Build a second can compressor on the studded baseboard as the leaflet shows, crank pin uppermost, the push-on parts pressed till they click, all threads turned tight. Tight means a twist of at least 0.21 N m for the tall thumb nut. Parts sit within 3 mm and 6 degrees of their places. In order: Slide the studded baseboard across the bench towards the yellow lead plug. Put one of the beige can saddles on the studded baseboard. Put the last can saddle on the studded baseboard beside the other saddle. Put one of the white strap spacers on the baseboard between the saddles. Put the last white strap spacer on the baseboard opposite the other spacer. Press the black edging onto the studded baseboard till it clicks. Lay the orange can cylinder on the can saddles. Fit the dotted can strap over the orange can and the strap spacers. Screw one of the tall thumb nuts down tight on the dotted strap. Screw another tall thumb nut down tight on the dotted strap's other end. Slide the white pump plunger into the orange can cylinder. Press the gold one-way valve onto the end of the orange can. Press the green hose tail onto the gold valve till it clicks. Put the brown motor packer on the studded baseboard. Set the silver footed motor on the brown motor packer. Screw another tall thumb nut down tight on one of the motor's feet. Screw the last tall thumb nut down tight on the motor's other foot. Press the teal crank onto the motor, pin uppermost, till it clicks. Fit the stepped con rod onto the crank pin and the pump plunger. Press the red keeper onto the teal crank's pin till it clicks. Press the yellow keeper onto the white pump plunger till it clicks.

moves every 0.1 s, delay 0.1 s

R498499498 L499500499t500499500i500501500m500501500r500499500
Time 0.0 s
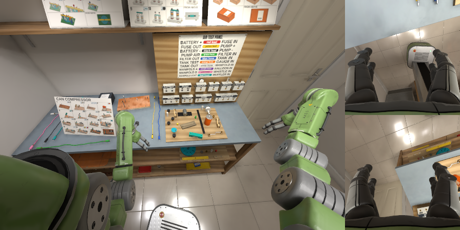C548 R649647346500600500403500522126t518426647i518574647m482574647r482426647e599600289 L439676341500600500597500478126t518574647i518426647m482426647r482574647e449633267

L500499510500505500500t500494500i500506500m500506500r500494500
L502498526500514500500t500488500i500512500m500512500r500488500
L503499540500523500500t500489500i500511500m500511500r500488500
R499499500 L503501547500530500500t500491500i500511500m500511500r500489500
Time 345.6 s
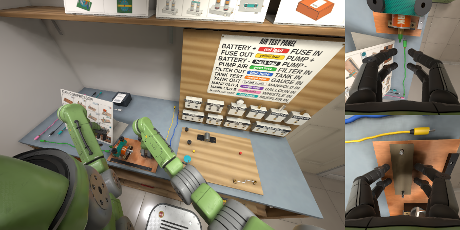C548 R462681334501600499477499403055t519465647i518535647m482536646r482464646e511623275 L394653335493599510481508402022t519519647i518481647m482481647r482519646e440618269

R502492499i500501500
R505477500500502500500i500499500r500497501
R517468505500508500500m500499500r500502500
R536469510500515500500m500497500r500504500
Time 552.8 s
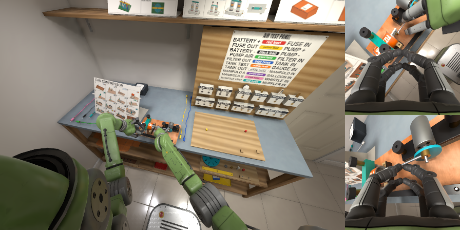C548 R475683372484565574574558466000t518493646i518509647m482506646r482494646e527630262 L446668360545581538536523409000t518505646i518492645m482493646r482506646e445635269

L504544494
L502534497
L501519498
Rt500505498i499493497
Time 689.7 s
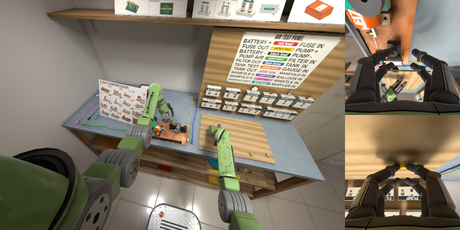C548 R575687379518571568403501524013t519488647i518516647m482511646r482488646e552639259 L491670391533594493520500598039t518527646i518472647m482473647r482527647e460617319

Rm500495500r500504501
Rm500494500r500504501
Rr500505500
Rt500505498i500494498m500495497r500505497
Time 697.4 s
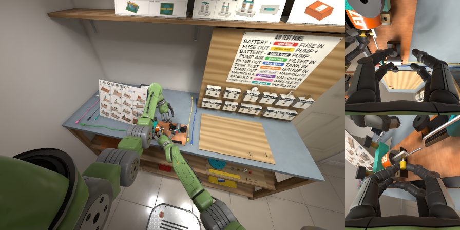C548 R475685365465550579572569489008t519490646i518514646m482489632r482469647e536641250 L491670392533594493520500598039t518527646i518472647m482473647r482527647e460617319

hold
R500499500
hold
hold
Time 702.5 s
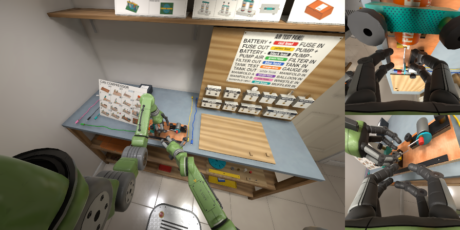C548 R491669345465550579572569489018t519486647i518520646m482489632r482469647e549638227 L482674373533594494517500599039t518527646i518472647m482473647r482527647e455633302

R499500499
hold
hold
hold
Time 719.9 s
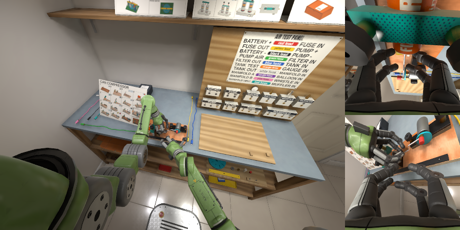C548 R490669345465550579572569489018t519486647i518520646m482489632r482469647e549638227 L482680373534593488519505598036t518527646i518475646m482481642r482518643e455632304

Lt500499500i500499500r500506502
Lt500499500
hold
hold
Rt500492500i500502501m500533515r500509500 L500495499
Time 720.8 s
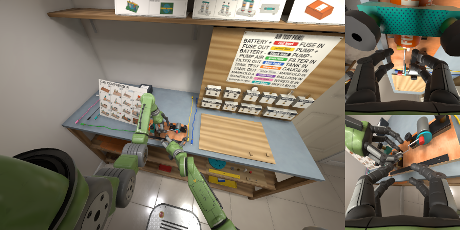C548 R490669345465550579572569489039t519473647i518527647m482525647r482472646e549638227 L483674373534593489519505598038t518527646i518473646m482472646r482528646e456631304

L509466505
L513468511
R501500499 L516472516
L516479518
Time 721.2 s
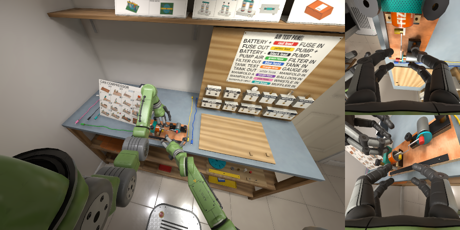C548 R490669345465550579572569489042t519471647i518529647m482529647r482471647e549638227 L487661377534593489519505598038t518527646i518473646m482472646r482528646e457624309

L513486517
L509491512
L505494507
L502497503
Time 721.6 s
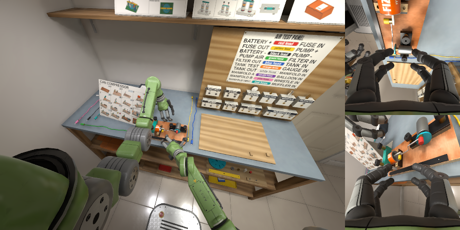C548 R491669345465550579572569489042t519471647i518529647m482529647r482471647e549638227 L492656383534593488520506598038t518527646i518473646m482472646r482528646e460616316

hold
hold
hold
hold
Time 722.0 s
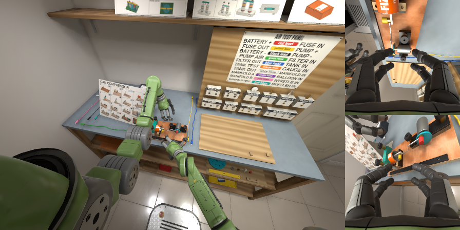C548 R491669345465550579572569489042t519471647i518529647m482529647r482471647e549638227 L492656384534593488519505598038t518527646i518473646m482472646r482528646e460616317

hold
hold
L500499498
hold
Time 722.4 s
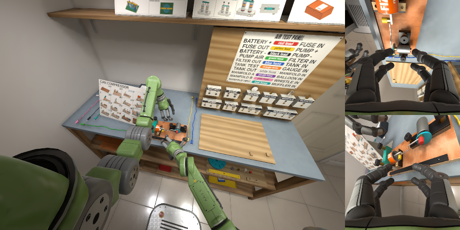C548 R491669345465550579572569489042t519471647i518529647m482529647r482471647e549638227 L492656384534593488519505598038t518527646i518473646m482472646r482528646e460616317

hold
hold
hold
hold
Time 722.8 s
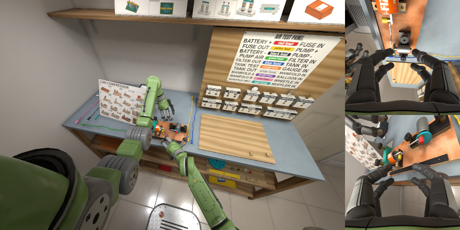C548 R491669345465550579572569489042t519471647i518529647m482529647r482471647e549638227 L492656384534593488519505598038t518527646i518473646m482472646r482528646e460616317

done
